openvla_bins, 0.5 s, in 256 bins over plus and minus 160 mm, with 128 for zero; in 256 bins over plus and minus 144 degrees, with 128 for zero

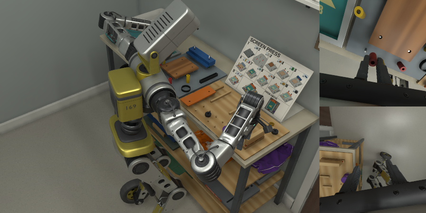R 328 137 1341, 0 75 66, -59 53 -60, 60. L 1 -275 2031, 1 75 66, 74 44 -51, 18. Base. Camera 2051, -1 -75 -66

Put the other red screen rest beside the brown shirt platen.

128 128 128 128 128 128 139 115 133 141 128 127 127 27 128 128 128
